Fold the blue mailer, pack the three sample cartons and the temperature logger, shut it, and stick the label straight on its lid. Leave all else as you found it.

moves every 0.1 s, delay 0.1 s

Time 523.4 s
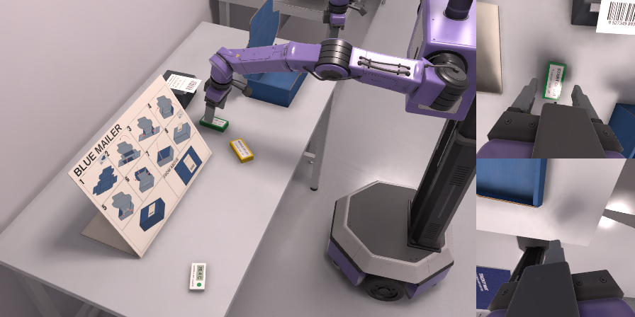C546 R585738628500600500505500600000e643622641 L479756548482598510545500589062e561677509

L500521500
L500512500
hold
hold
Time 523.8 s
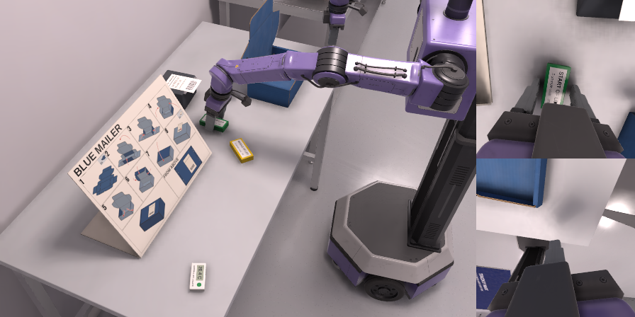C546 R585738628500600500505500600000e643622641 L478763548482598510546500589062e560681510

hold
L500500500500500500474
hold
L500499500
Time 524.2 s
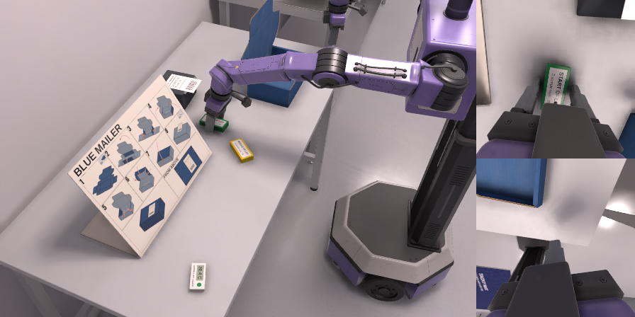C546 R586738628500600500505500600000e643622641 L478763548482598510546500589045e560681510

hold
hold
L500500500500500500494
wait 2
L500499500
L500493499
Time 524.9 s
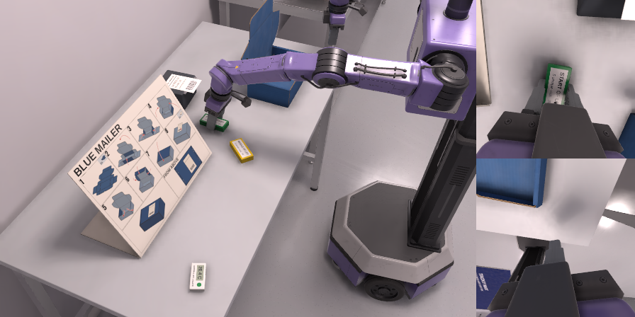C546 R586738628500600500505500600000e643622641 L478763548482598510546500589041e560682510

L500485499
L500468499
L501452500
L500439500
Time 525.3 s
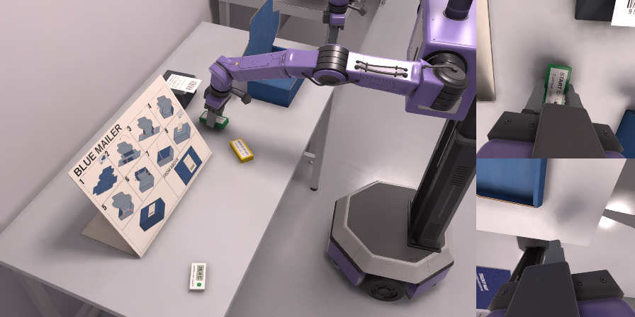C546 R585738628500600500505500600000e643622641 L478758548481598510546500589041e560679509

L501437500
L501452500
L501471500
hold
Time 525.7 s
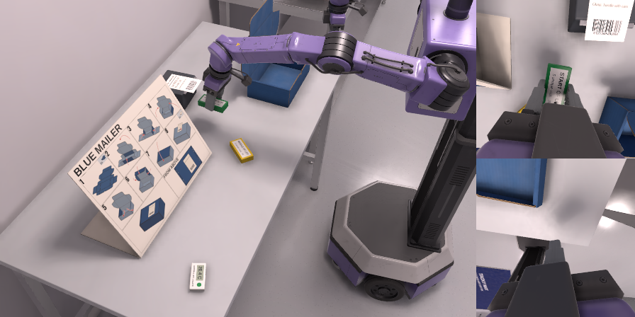C546 R586738628499600500505500600000e643622641 L478741548481598510546500589041e562668507

hold
hold
hold
L519491499e506474486
L539482498500499500500e516450475
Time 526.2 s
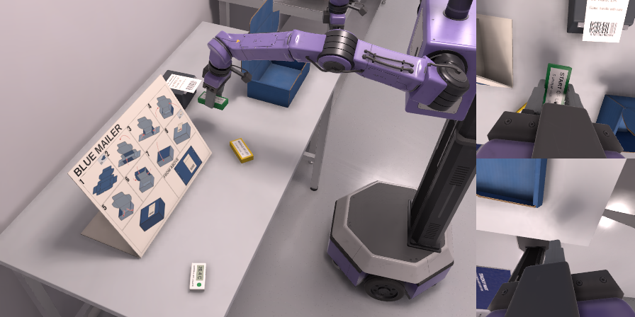C546 R586738628500600500505500600000e643622641 L478740548482598510546500589041e563666507

L558474497
L568471496
L571470496
L571471496500499499500
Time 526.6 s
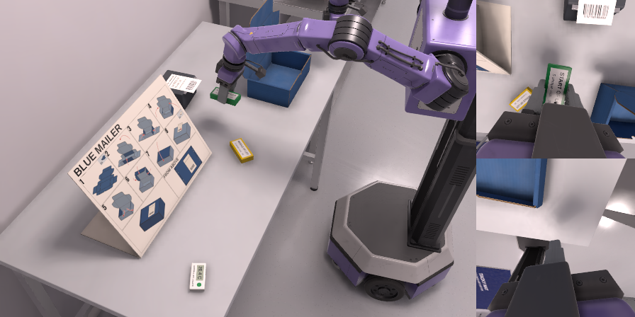C546 R586738628500600500505500600000e643622641 L494733547480598510545500589041e571646498

L570472496
L570472496e544455480
L570471496499499498500e545460480
L568473499
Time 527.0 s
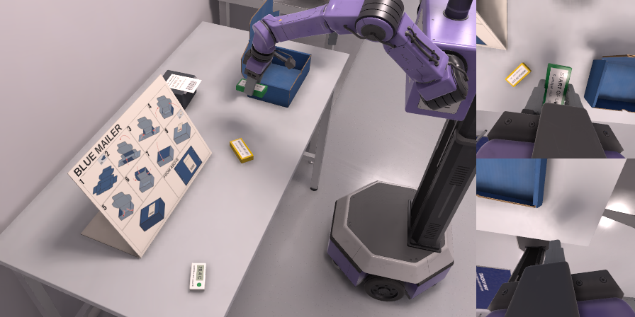C546 R585738628500600500505500600000e643622641 L514724546480598510545500590041e584631492

L560482514499499499500
L548494531
L530507548500499499500
L514518559500499499500
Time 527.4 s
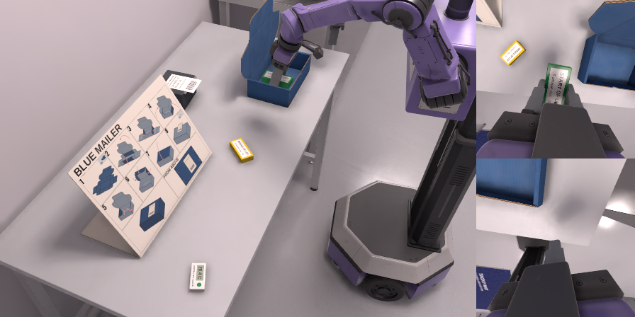C546 R586737628500600500505500600000e643622641 L532719550481598509544501590041e594624494

L502525565
L497529567
L495529569501499500500e481529556
L496530569e482533555
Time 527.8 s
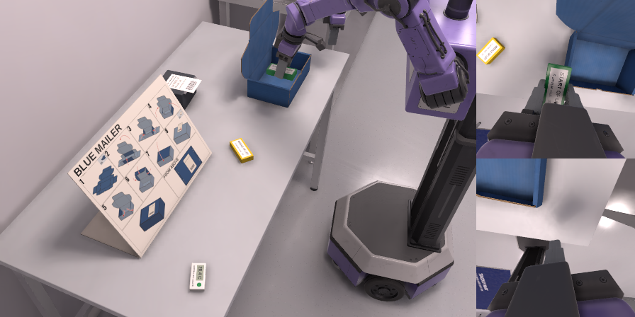C546 R585738628500600500505500600000e643622641 L533726569482598508543501590041e589630511

L496531568e484537554
L495536565501499501500e486541552
L496545554e486544546
L497556540e482547534
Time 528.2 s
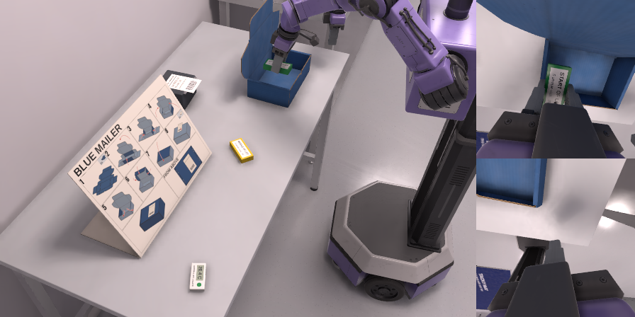C546 R586738628499600500505500600000e643622641 L532735589482598508542501591041e584642527

L498565524e477548521
L499568512e478546514
L500557505e481538507
L500543501e485529503
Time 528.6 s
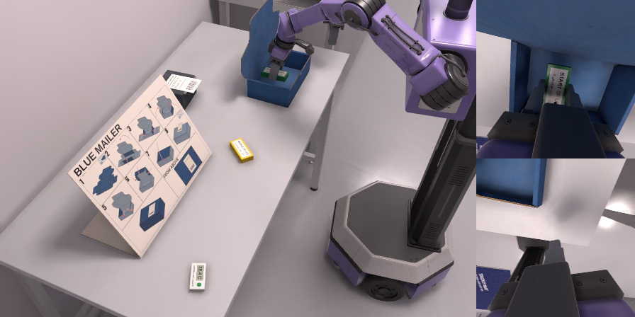C546 R585738628499600500505500600000e643622641 L531754597482598508541500591041e578655533

L500525500e490518499
hold
hold
hold
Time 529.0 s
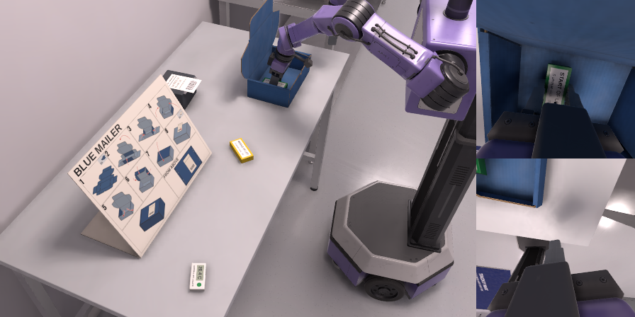C546 R586738628500600500505500600000e643622641 L531762597481598509541500591041e575660533

hold
L500500500500500500515
L500500500500500500514
hold
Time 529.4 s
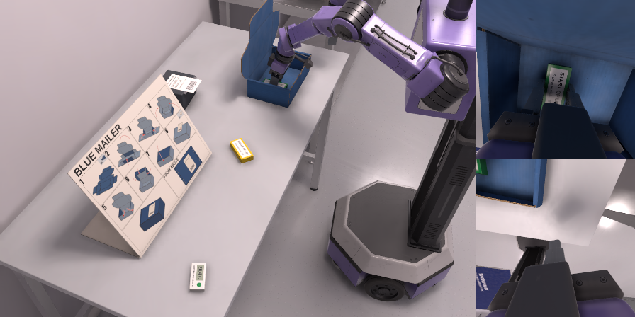C546 R586738628499600500505500600000e643623641 L531763597481598509541500591056e575660532

hold
L500497500
L500484500
L500468500
L500454500
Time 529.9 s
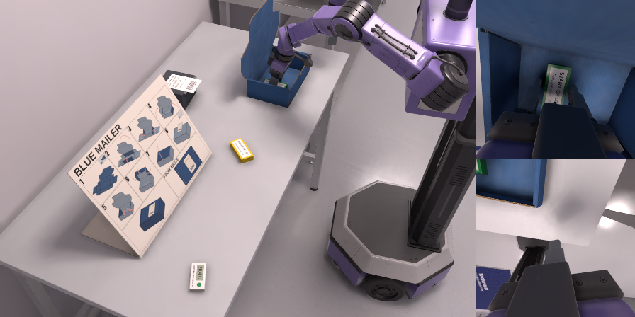C546 R585738628500600500505500600000e643623641 L531759597481598509541500591055e576658532

L500448499
L500445500
L500448500
L500461500
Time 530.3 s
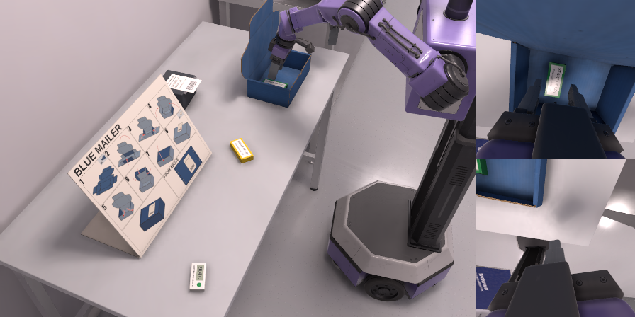C546 R586738628500600500505500600000e643623641 L531743597481598509541500591055e578650528

hold
hold
L500497500
hold
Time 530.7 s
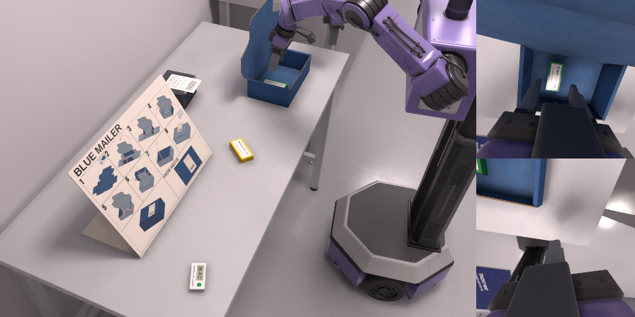C546 R586738628500600500505500600000e643623641 L531738597481598509541500591055e579647527

hold
R500498500 L500498500
R500493500e499493500 L500493500e497495498
R500485500e499485500 L500485500e497487498
R500477500e500476500 L500477500e498478498
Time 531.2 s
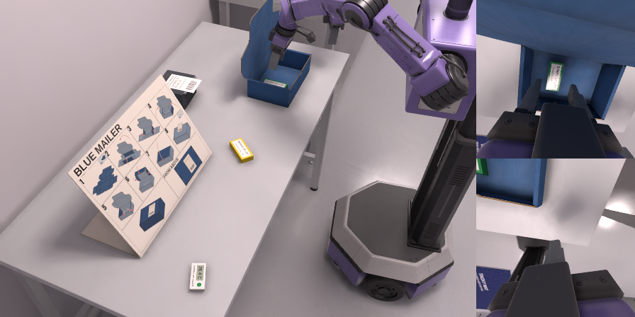C546 R585736629500600500505500600000e643621641 L531736597481598509541500591055e579646526

R501469499e503471500 L500469499e500472499
R501465500e504469500 L500465499e501469499
R501465500e503469500 L500465500e501468499
R500468500e501469500 L501468500e500469500
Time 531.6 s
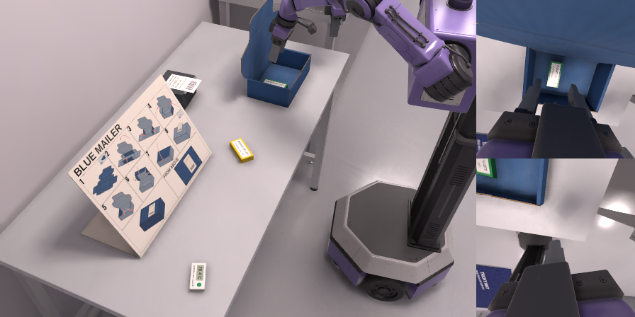C546 R586726628499600500505500600000e644612641 L531726597481598509541500591055e579637526

R500470500e499470500 L500470500e500470500
R499470500e500470500 L500470500e500470500
R500470500e500470500 L500470500e500471500
R500470500e500470500 L500470500e500471500
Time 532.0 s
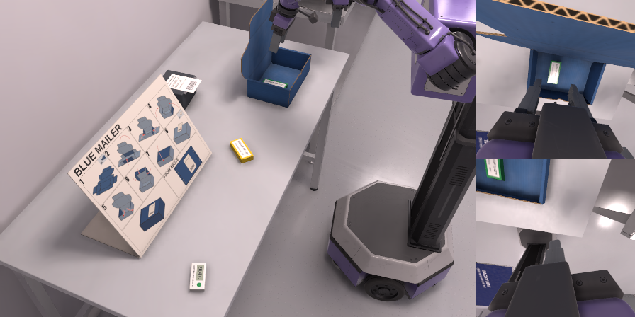C546 R586718628500600500505500600000e644606641 L531719597481598509541500591055e579630526

R500470500e500470500 L500470500e500470500
R500471500e499470500 L500471500e500470501
R500473500e497470500 L500473500e499471501
R500478500e494473500 L500478500e499474502
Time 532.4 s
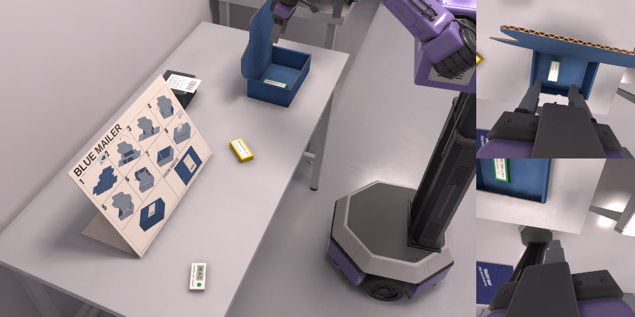C546 R586708629499600500505500600000e644594641 L531709597481598509541500591055e579619526

Re495481500
hold
hold
hold
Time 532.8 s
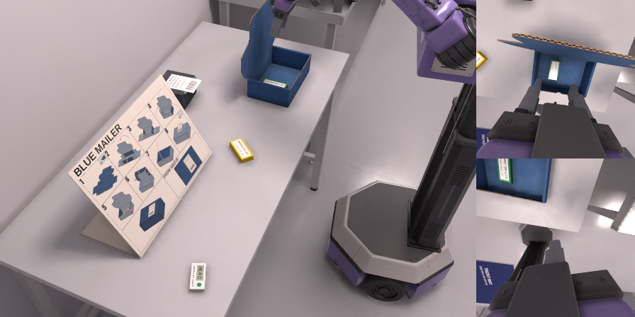C546 R586705628500600500505500600000e643590641 L531705597481598509541500591055e579615527

hold
B500500502
R500499499 B499500509
B498500520
L500499498 B497500533
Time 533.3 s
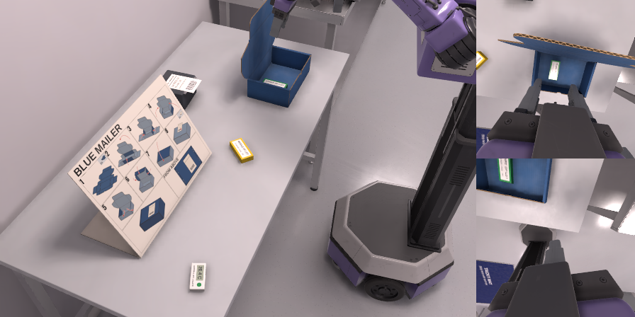C546 R585705628499600500504500600000e641590640 L531705595481598508540500592055e580615524

B497500544
R499499498 B496500554
B495500563
L500500499 B494500571
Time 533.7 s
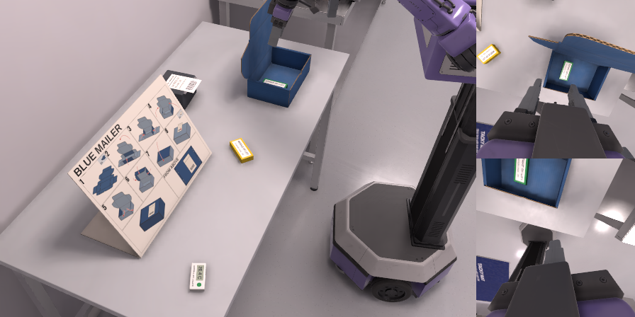C546 R577705616500600500491500600000e630590636 L528705577480598506528500596055e586615512

B493500577
L500499498 B493500581
B493499584
R500500499 B493499586
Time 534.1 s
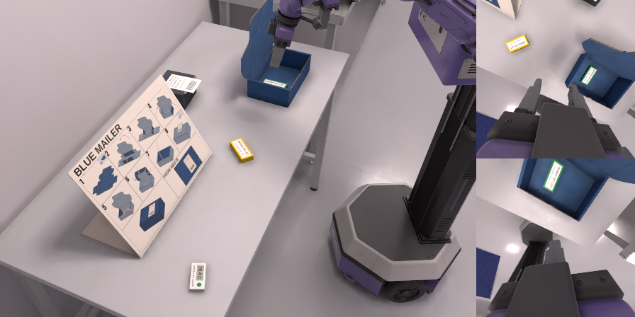C546 R567705595500600500470500595000e614590625 L528705547479598501507500600055e599615495

R500500499 B493499585
L501500500 B493499582
B493499578
B494500573
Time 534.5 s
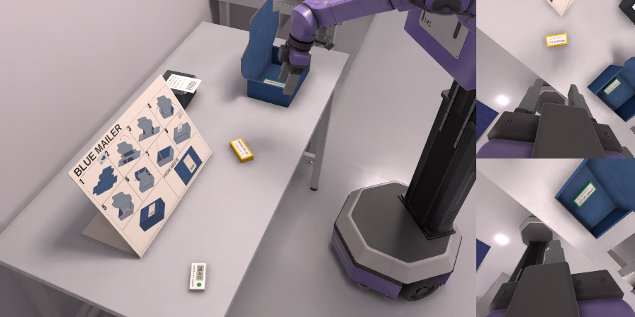C546 R562705573500600500451500587000e604590615 L534705517479598497486500599055e612615484

B495500566
B495500557
L499500501 B496500548
B497500537
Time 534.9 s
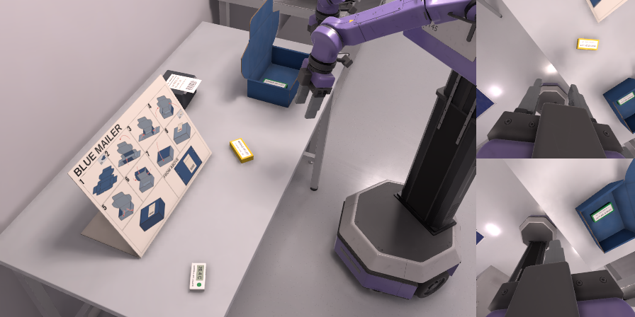C546 R562705551500600500434500575000e594590599 L546705491480598493466500594055e630614473

R500500502 L499499502 B498500526
L499500502 B499500513
R500500503 L499500502 B502500504
L499500502 B509500501
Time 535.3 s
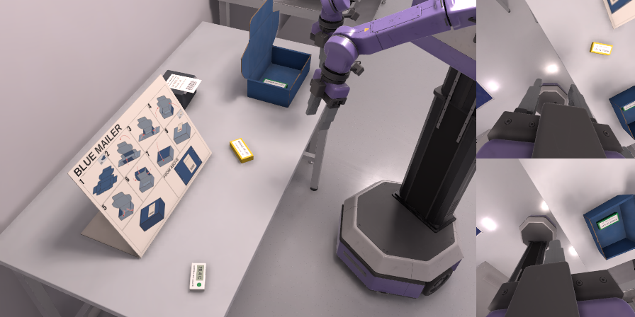C546 R563705545499600500429500570000e592590596 L551705483481598492460500592055e634615472

R499500501 B518500503
B528500505
B537500507
B546500509
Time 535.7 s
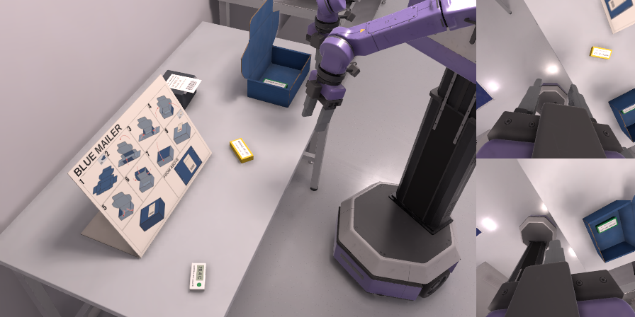C546 R557705540499600499428500570000e583590589 L545705479481598491459500591055e627615466

B554500511
B560501512
B565501513
B569501513
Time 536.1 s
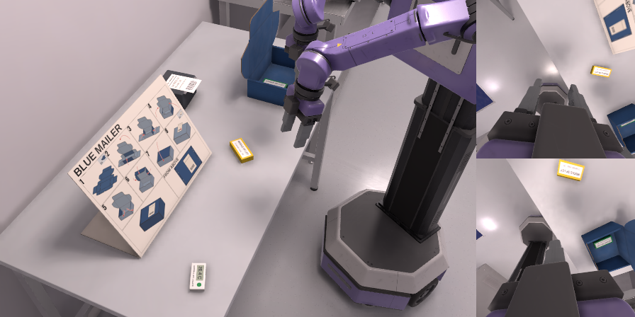C546 R538705524499600500426500567000e562590573 L528705462481598491456500590055e610615451

B573501513
B575501514
B576501514
B575501514
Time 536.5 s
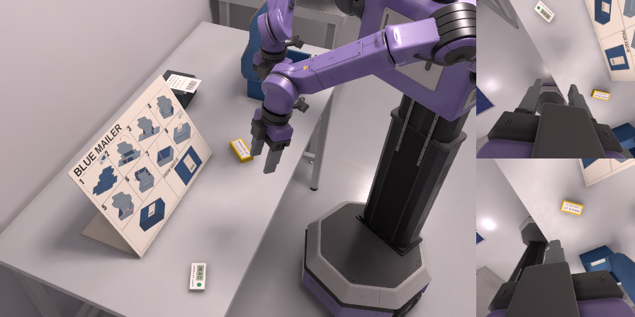C546 R515705502500600500424500565000e537590552 L507705440482598490453500588055e589615432

B573501515
B570501513
B565501512
B560501511
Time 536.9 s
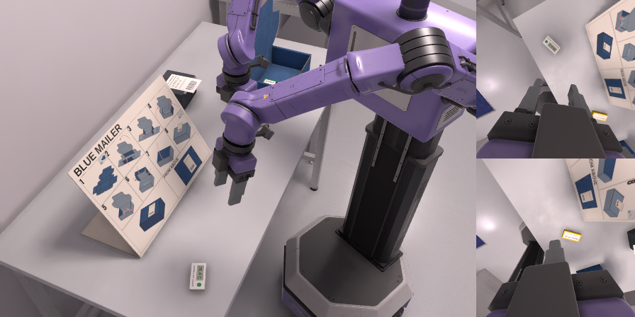C546 R495705482500600500421500562000e519590536 L490705420482598490450500586055e575615418

B553500510
B546500508
B537500507
B528500507
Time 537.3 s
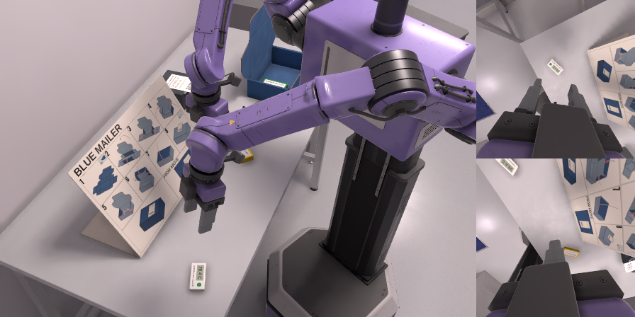C546 R479705464500600500420500560000e501590519 L475705402482598489447500585055e560615403

B518500504
B509500502
hold
hold
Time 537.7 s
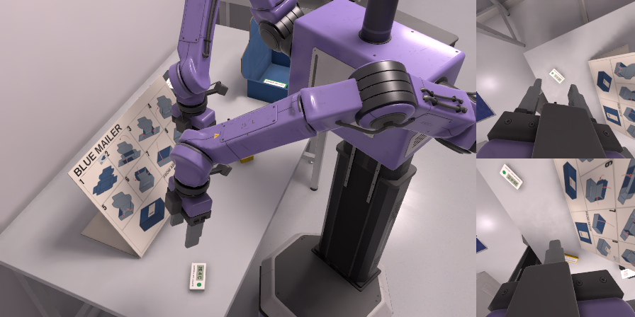C546 R473705457500600500419500559000e494590512 L470705395483598489446500584055e555615396

hold
hold
hold
hold
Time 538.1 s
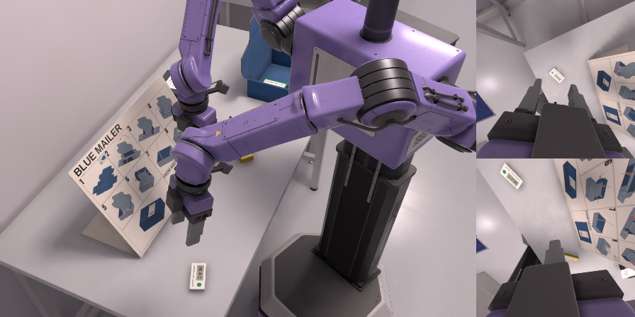C546 R473705458500600500419500559000e494590513 L470705395482598489446500584055e555615397

hold
hold
R484490512500504500540 L502519505503486499515
R469482522500507500540 L504538509505474498500
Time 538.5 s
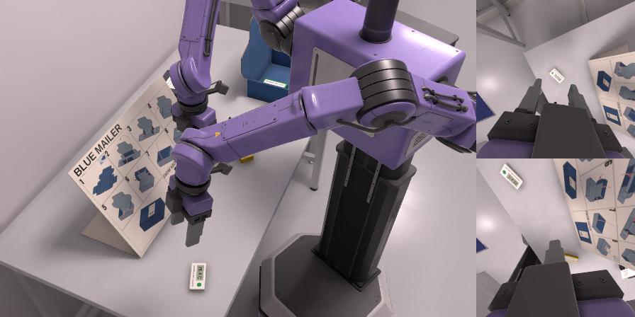C546 R473705458500600500419500559000e494590513 L470705395482598489446500584055e555615397

R463478526500508501540 L504546510506469498500e482521511
R468481525500507500530 L503540510504473498500e486520506
R476485520500505500500e492508532 L503530508503478499500e490518500
R481487516501504500500e468530555 L504525506503482499500e492517498
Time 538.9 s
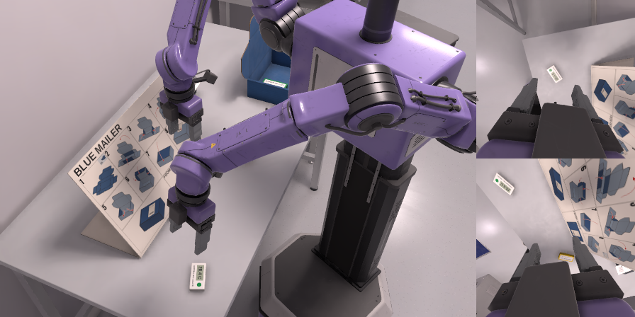C546 R463699465499600499424500565070e494590522 L471717398488599490425497566070e550621399

R482488514501504500500e452552572 L504524505503483499500e492516498
R476486517500505501500e446574581 L503529507503481498500e491521497
R464481524500508502500e451593580 L502540511503473498500e488530497
R454476531500510502500e462600570 L504552514504465497500e486540495
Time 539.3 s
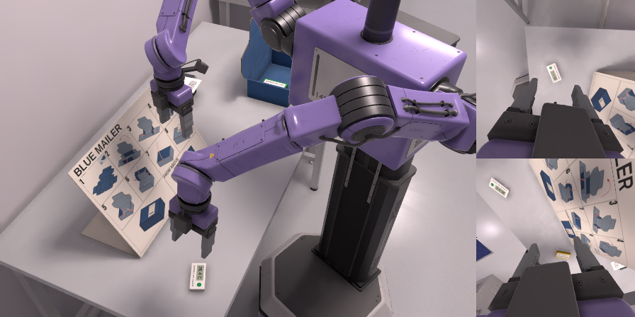C546 R458695469500600500426500567070e480607545 L472725400491599491413497550070e547627399

R447471537500512502500e474595555 L506560515504458496500e485551496
R444470540500513502500e485579538 L507559513503458496500e488553497
R442473542501513502500e491564524 L506543509502469497500
R441478544501513502500e495550515 L504525505
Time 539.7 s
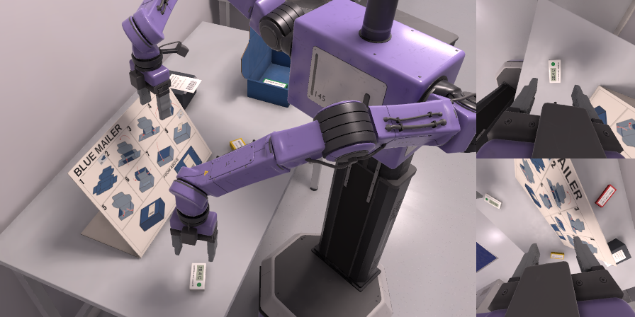C546 R443687480498600499434500576070e474634560 L474742404499600492401500511070e543642398

R440487545501513501500e495539507
R439495547501513501500e497530505
R439502547501513501500e497520501
R438505547500512501500e497512499 L500500500
